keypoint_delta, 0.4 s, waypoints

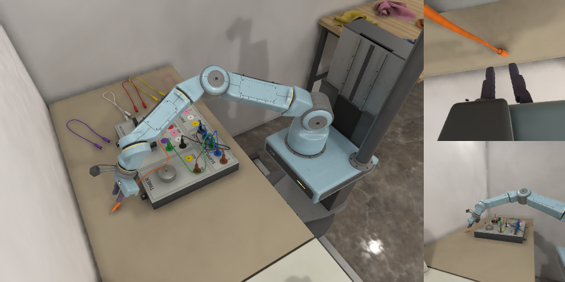R -328 863 552, -44 84 -30, 56 0 -83, 24. Base. Camera 918, -1 74 67, 100 2 0

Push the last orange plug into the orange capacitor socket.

R505514494481491515487491491 B500500500
